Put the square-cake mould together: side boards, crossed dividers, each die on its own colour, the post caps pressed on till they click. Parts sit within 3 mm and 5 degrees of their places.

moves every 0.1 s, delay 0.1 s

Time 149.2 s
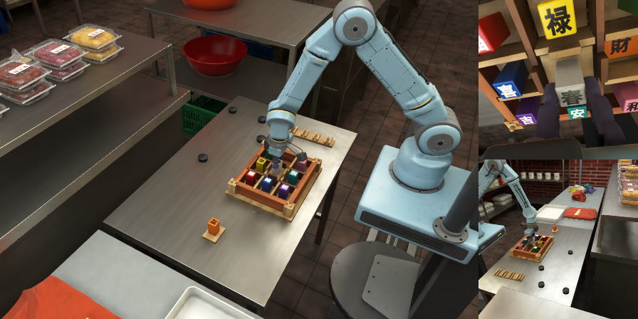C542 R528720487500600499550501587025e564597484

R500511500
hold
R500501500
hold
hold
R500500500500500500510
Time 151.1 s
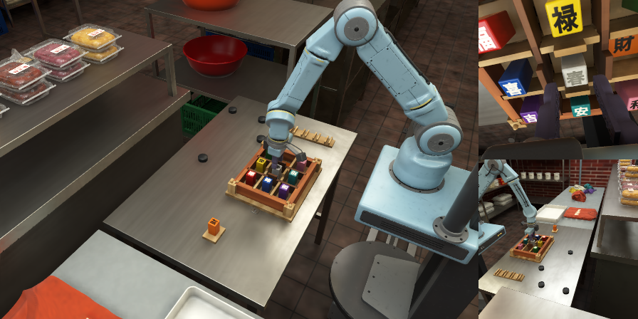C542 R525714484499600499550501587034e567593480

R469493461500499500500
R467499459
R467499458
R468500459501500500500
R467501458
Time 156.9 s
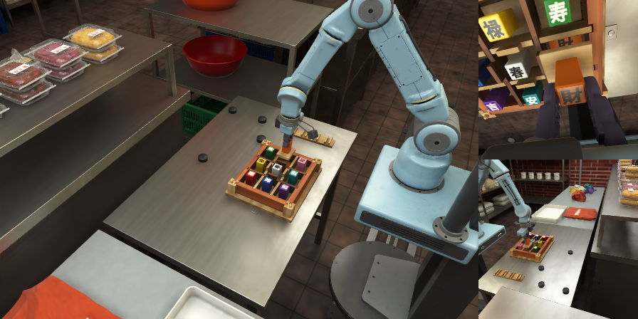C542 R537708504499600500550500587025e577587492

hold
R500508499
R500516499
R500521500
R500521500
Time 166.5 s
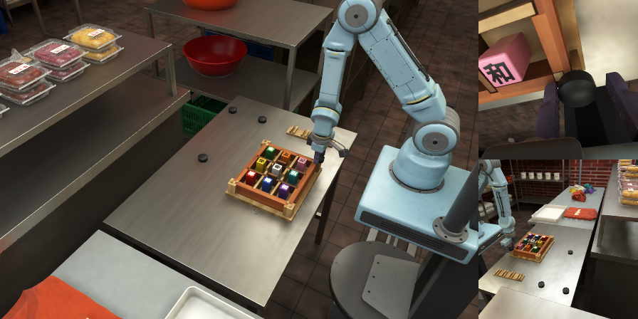C542 R565725501500600499555501584046e573592499

R500495499
R499489499
R500484500500500500460
R503487503
R506493507
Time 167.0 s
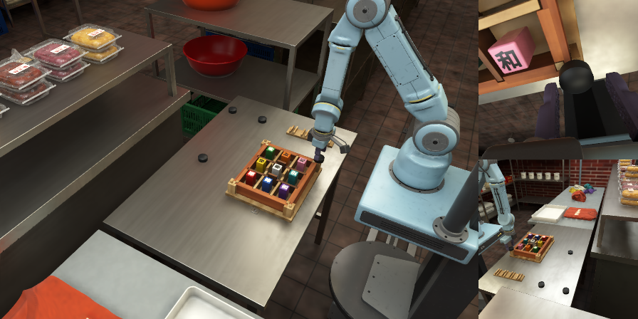C542 R566719501500600499555501584040e578587497

R506498508
R506500508
R504502505
R501503502
R500504500
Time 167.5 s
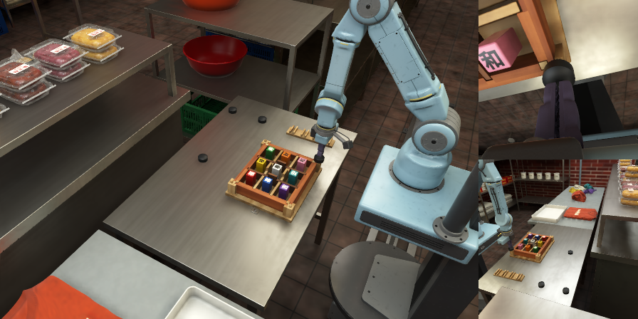C542 R568719505500600499555501584002e579587500

R500504500
R500505500
R500505499
R500505500
R500506500
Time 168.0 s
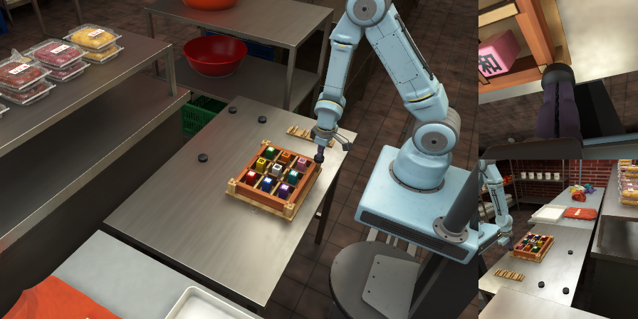C542 R568720505500600499555501584002e578589500

R500507500500500500497
hold
hold
hold
hold
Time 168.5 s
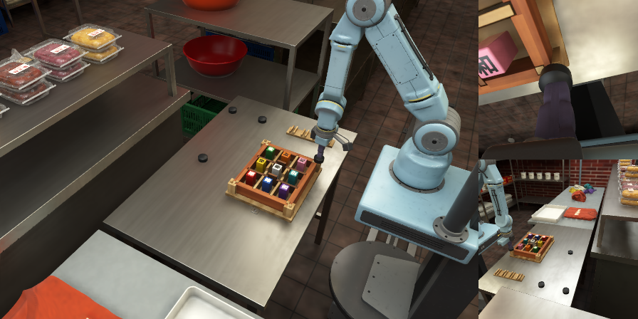C542 R568721505500600500555500583000e577589500

hold
R499502497
R499497498499499500540
R498487500
R496480505499499500500
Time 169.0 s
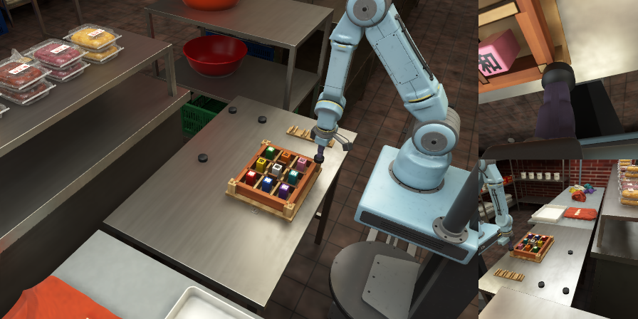C542 R568718505500600499555501584005e580587499

R488485521500495500500
R479494537500491500500
R474501546500489500500
R473503547500488500500
R473505546500489500500
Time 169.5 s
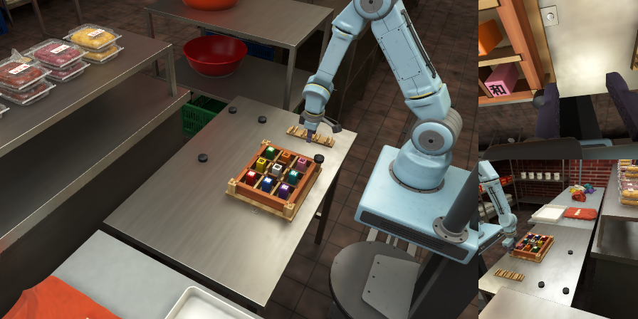C542 R557715523500600499540500591046e584588509

R473506547500489500500e500519533
R474507546500489501500
R474508547500489501500
R473508546500489500500
R473508546501489500500
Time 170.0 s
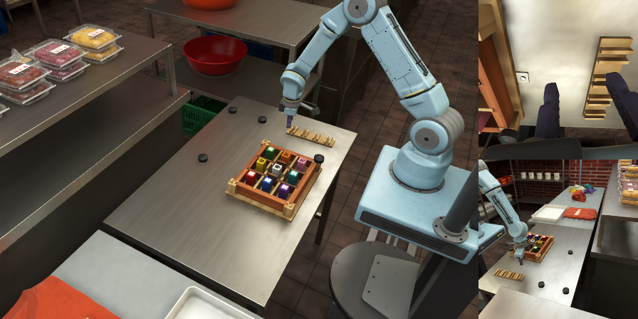C542 R540719551500600499518501598046e583601526

R474509546501489501500
R474510544500489501500
R478509538500490500500
R481509533501492500500
R486508523501495501500
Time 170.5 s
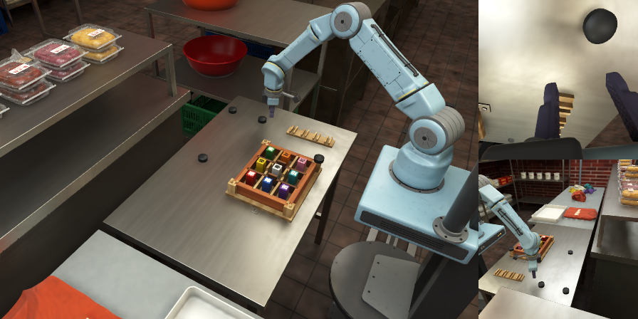C542 R528723572500600500500500600046e579617538

R491507514500497501500
R496504506500498500500
R499502502
hold
hold
R495507504
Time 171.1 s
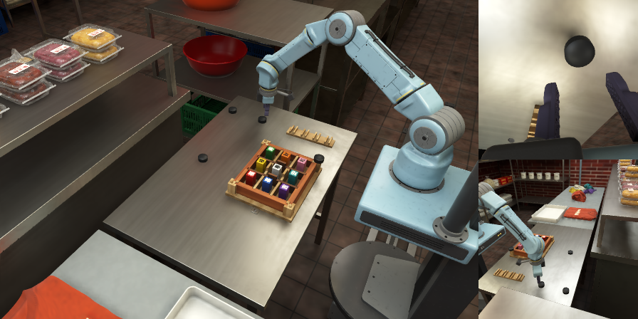C542 R527725575500600500498500600046e578621540

R491516507
R492523504
R496524501
R499520502
R500514503
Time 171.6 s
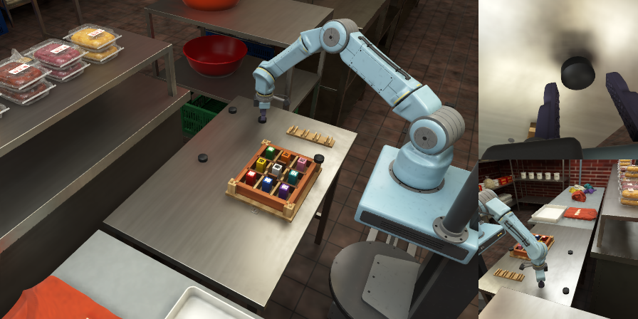C542 R524735577500600500498500600046e574631542

R500506502
hold
hold
R500500500500500500479
hold
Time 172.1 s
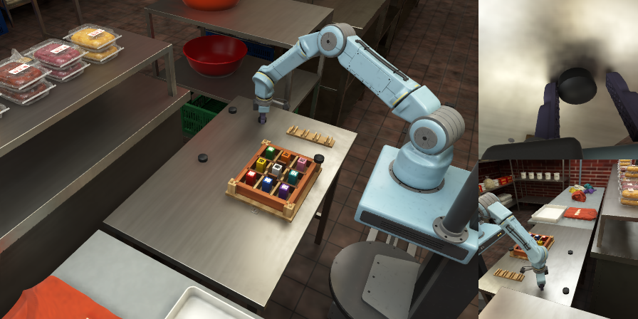C542 R524737577500600500498500600043e574632543

hold
hold
hold
hold
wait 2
R500490498
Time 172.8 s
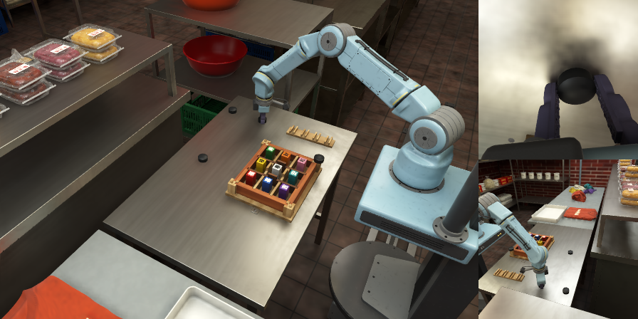C542 R524737577500600500498500600035e574633543

R500479494
R499470482
R499469470
R499471460
R499477454500500500500
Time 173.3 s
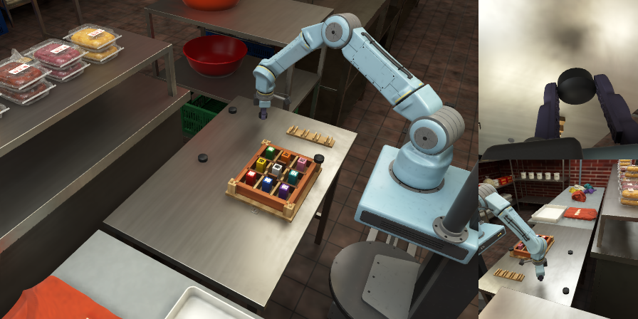C542 R523724568500600500498500600035e575617535

R499483451
R499487450
R499490450
R499494452500501501500
R499497458
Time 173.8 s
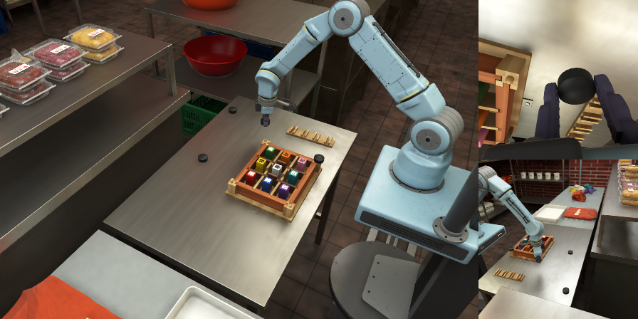C542 R523717541499600500498500600035e573604520

R499499464
R499502476
R499504484
R500503493
R500501498
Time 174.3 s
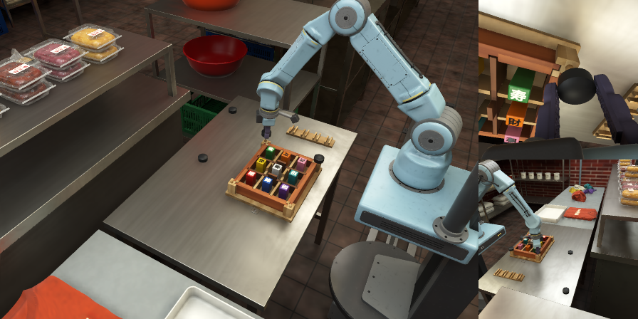C542 R523717526499600500499500600035e571601513

hold
hold
R500505501500500499500
R499510501
R499511500
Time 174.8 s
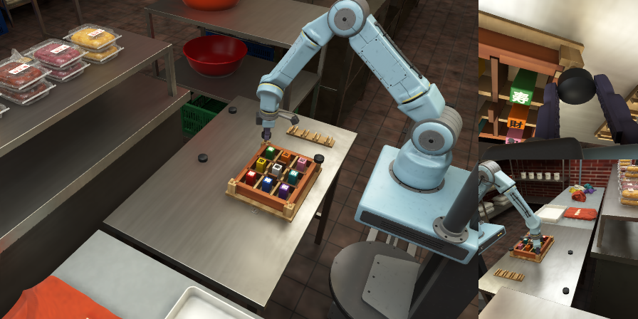C542 R523719526500600500499500600035e570603513

R500508500
R500506500
R500507500
R500506500
R500505500
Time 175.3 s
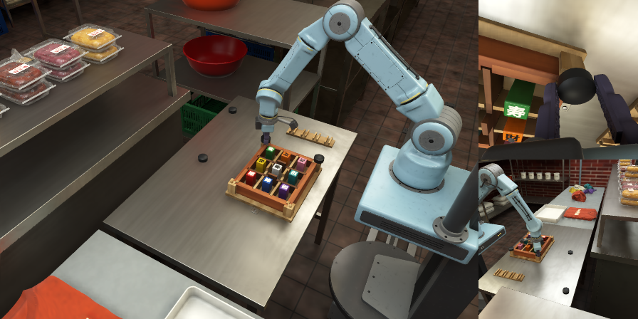C542 R523723526499600500499500600035e568605514

R500504500
R500506500
R500508500
R500509500499499499500
hold
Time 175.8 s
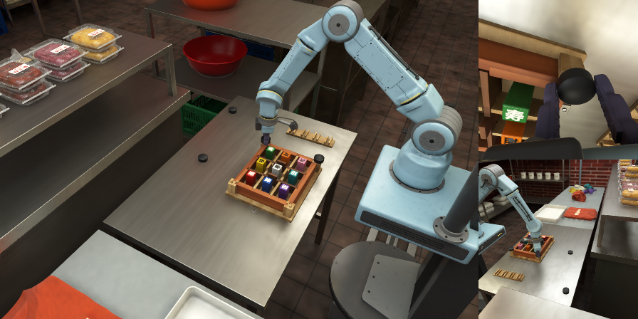C542 R523724526500600501499499600035e567606514

hold
R500506500
R500503500499500500511
hold
R500502500
hold
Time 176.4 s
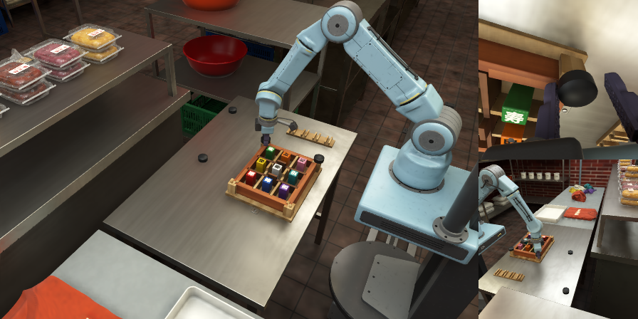C542 R523725526500600500499500600046e567606514

hold
hold
R500498500
R500496499
R500488499
R499479500
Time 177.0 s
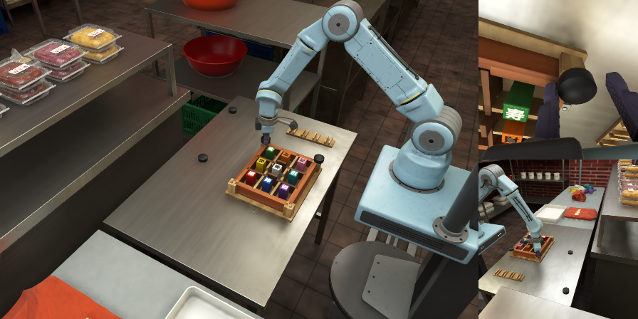C542 R523721526500600500499500600046e568605514

R496472508500502501500
R493472517501504502500
R488484531502507504500
R482498541502510505500
R480508547502511506500
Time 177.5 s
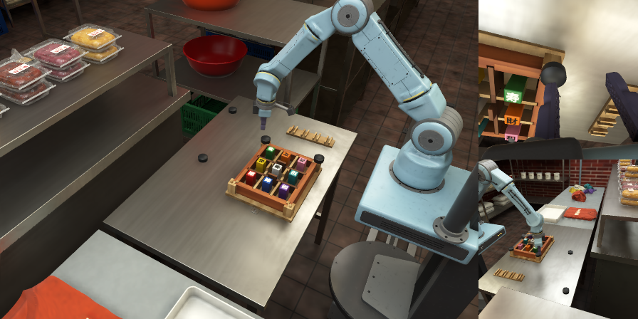C542 R517712538495600503509498600046e572602517

R480509546503511506500
R480509547503511507500
R479511548502511507500
R481512547502511507500
R481512545502511507500
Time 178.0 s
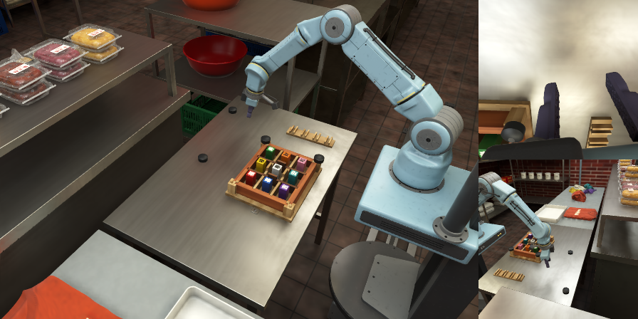C542 R506717564484598509530496595046e569616528

R481512544501511507500
R481513543501510507500
R483513537501508506500
R487512531501507505500
R491509521501505504500
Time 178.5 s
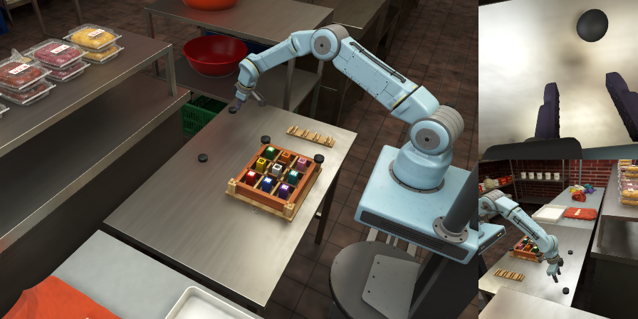C542 R497724585475596513546499589046e567634537

R494508513501503503500
R497505506
hold
hold
hold
R495505507
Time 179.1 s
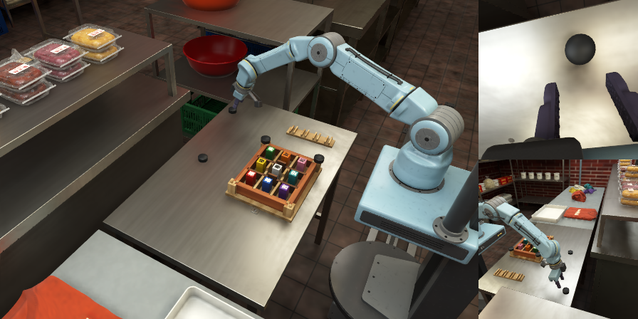C542 R495726589473595515548500588046e566639538

R490511514
R489519512
R490521507500501500500
R493519505
R496514505500500500500
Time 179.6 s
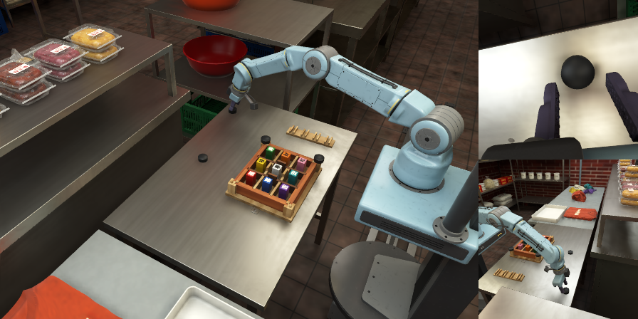C542 R491734593473595515549500587046e563655539

R499506503
hold
R500500500
R500500500500500500479
hold
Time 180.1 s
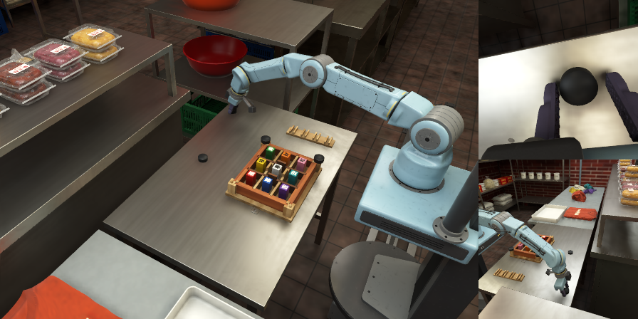C542 R490736595473595515548500587044e563658539

hold
hold
hold
hold
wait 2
R500489500
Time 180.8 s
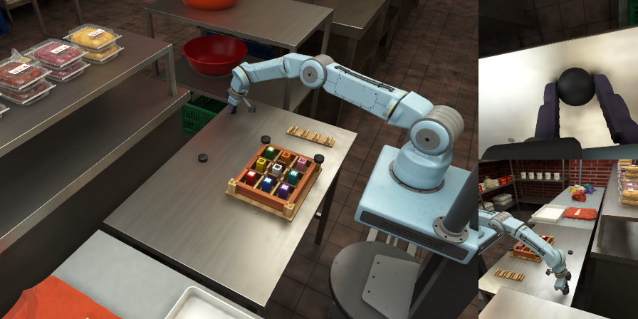C542 R490736595473595515548500587034e563658539

R500478498
R500472484
R500475468
R499479456
R500484452500500500500
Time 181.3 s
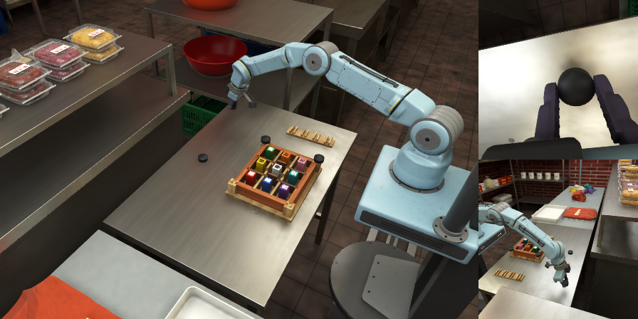C542 R490725585473595515549500587034e563638534

R499488448
R499490448
R499492449
R500493449500500500500e495475472
R499494448
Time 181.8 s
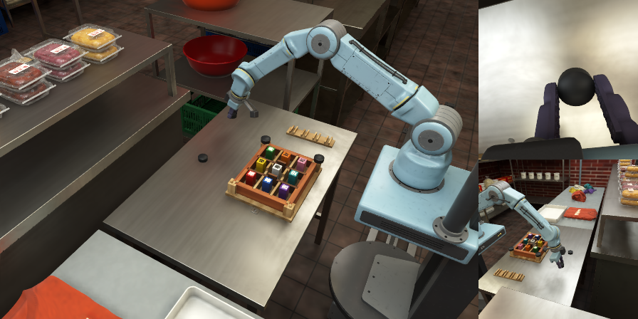C542 R490719554472595515549500587034e560619518

R499495447
R499495448
R499496449
R499496448
R499496447500500500500
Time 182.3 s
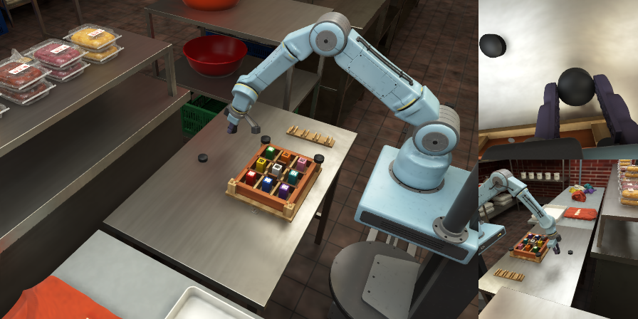C542 R490717528472595515549500587034e557610498

R499497448
R499498449
R498498448
R499498448
R499499449
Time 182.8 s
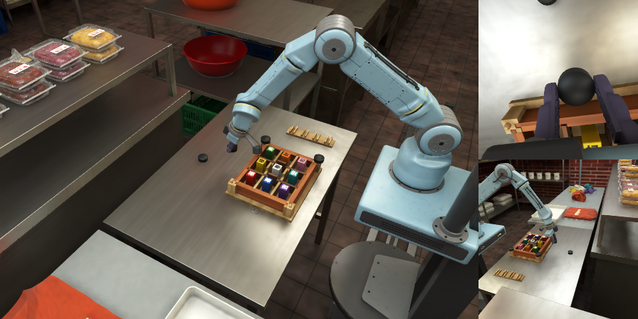C542 R489715500472595515549501587034e556605476

R499500450
R499501455
R499502463
R499503473
R499503482
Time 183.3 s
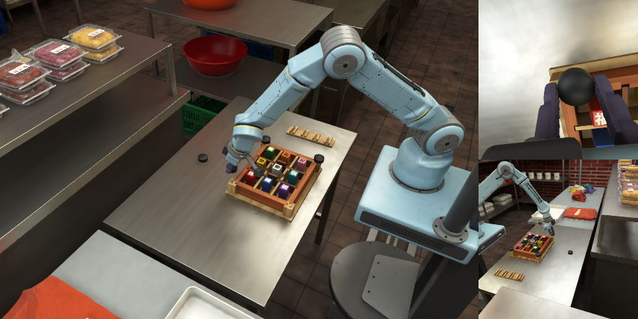C542 R489716475472595515549501587034e556605459

R500502491500500501500
hold
hold
hold
R500499499499500498500
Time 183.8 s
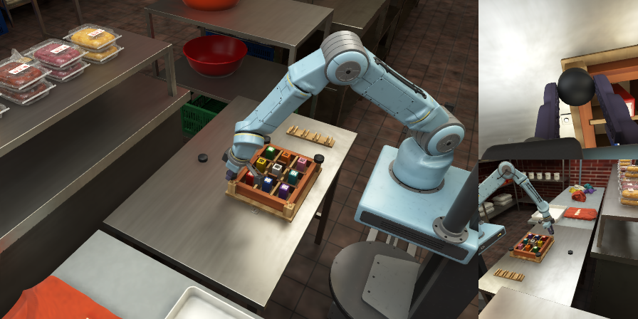C542 R489716472472595515549501587034e556606457

R500498499498500497500
R500500499498500497500
R501502499498499497500
R500502500
hold
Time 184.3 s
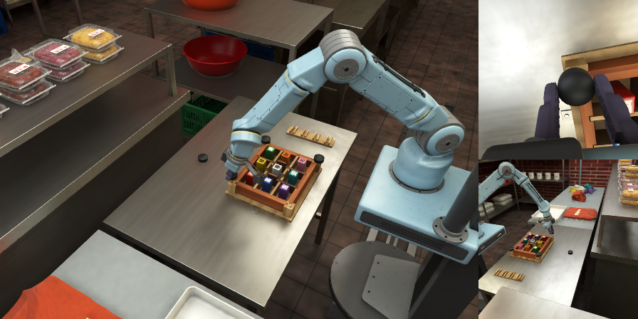C542 R490716472476596512548501588034e555606461

hold
R500505500
R500510500500501499500
R500511500
R501509500500500500500
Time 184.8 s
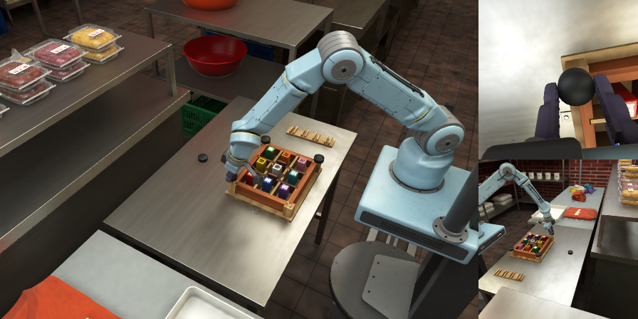C542 R489719472477597512549501587034e554608460

R500507500
R500507500
R500506500
R501506499
R501505499
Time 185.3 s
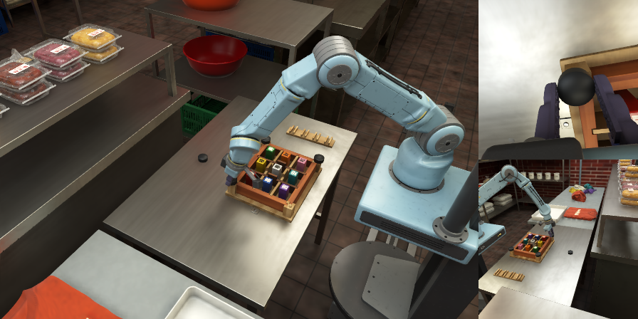C542 R489723472477596512548501587034e553610460

R501507499
R501509499
R501510499
hold
hold
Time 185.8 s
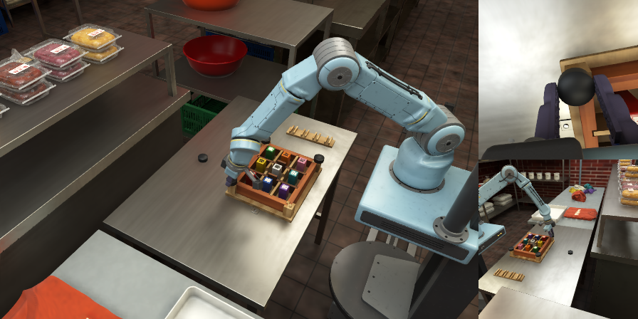C542 R489723472476596513548500587034e552611459

R501507499
R501504499498500499512
hold
R500502500
hold
hold
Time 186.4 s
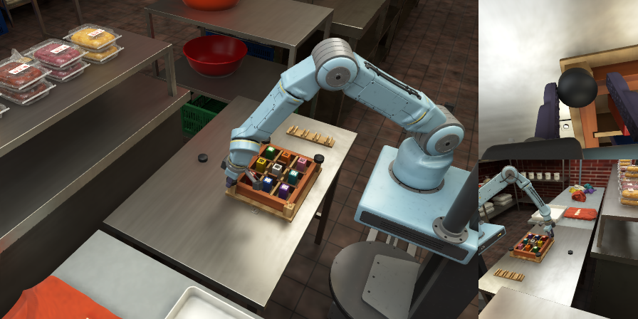C542 R490724472477597512548501587046e552611460

hold
R499498500
R499495499
R499488499
R500484500500500500460
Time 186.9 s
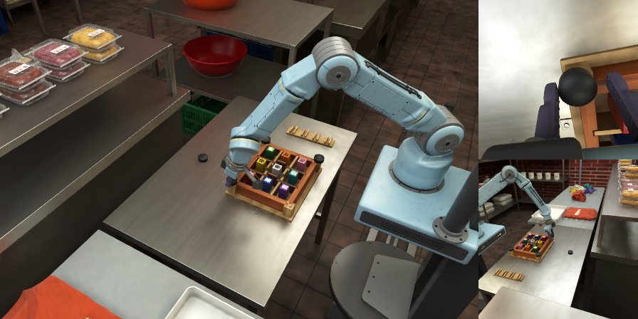C542 R489722471477597511549501587046e553609460

R503487504498500496500
R505493507496500492500
R505498509495500491500
R506501508495500491500
R504502505
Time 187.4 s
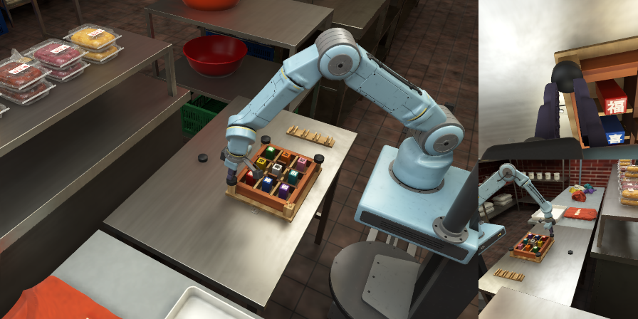C542 R491718474488599506549501587003e553608469

R501503502499500498500
R500505499
R499507500
R500507500
R500507500
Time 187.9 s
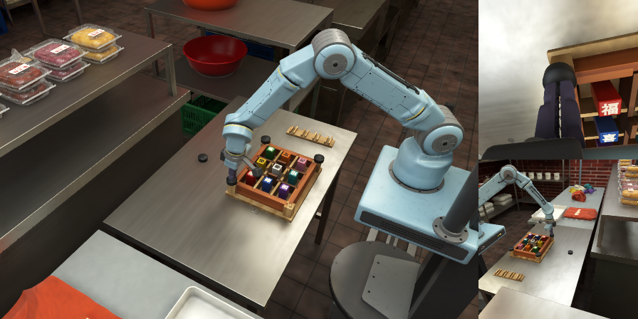C542 R492720475491600504549501587002e552610470

R500510500500500500497
R500512500
R500512500
hold
hold
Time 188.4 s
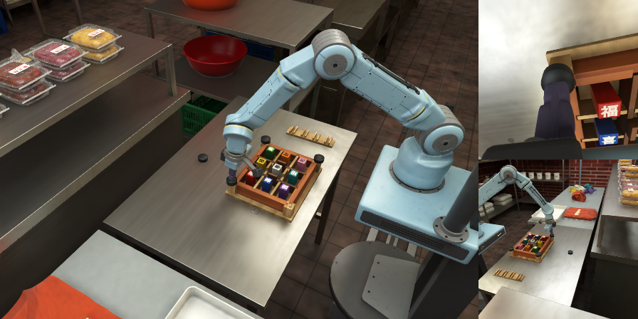C542 R492720476491599504549501587000e552610470

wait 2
R500505499
R499498499500500500540
R497489503500498500500
R494481510500496500500
R487484524500491499500
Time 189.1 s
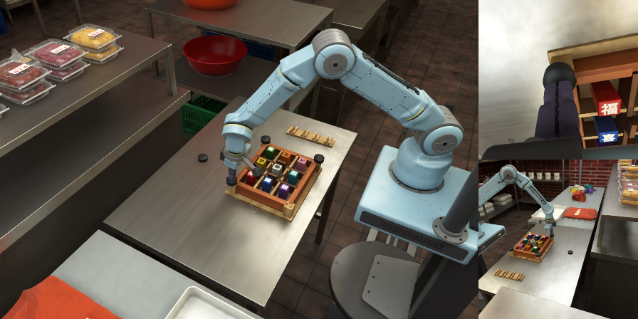C542 R491717476491600504547500588013e554608472

R479491535500485498500
R474501543499483498500
R474509544499483499500
R475514542500483499500
R476517540500484499500
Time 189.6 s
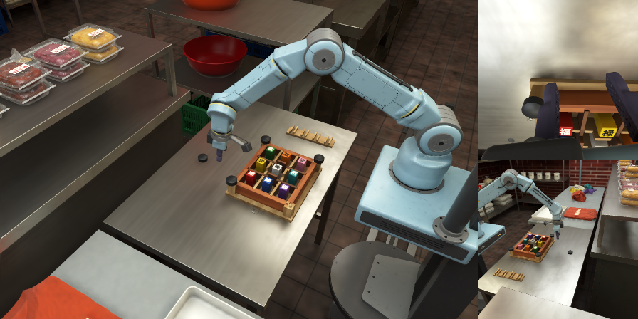C542 R479716497493600502521500598046e548621489

R480518535499486499500
R484516528499489499500
R489513519500492500500
R493511512500495500500
R496506505
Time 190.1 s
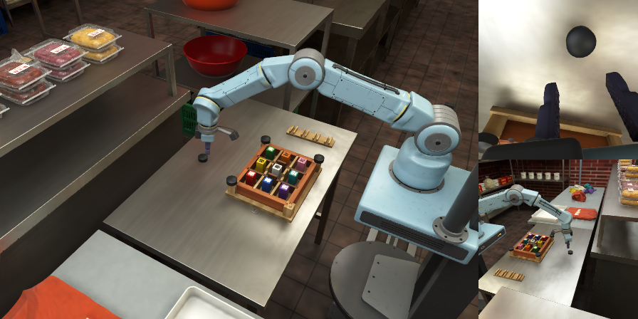C542 R470724512495600500499500600046e544637498

hold
R500500499
hold
R499502500
R494508502
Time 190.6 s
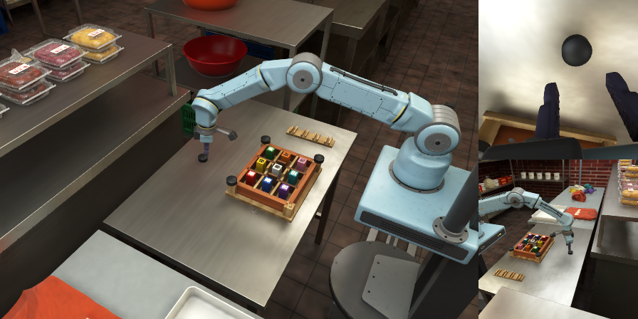C542 R469725513495600500499500600046e543638498

R490515503
R491522502
R494523501
R497520502
R499514503
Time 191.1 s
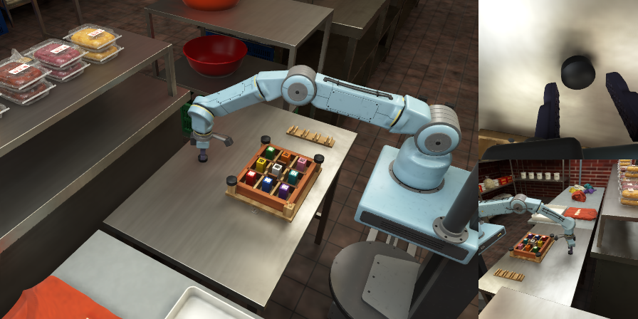C542 R466734514495600500499500600046e541651498

R500507502
hold
hold
R500500500500500501479
R500500500
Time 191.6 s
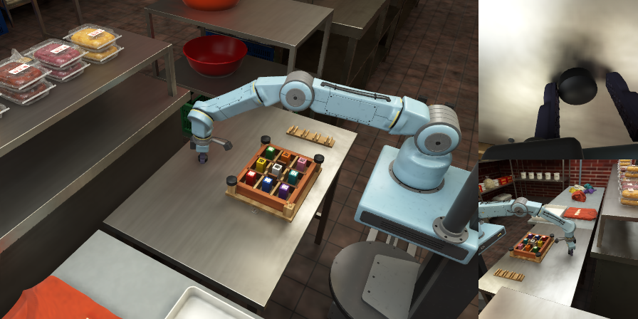C542 R465737515495600500499500600045e541652498

hold
hold
hold
hold
hold
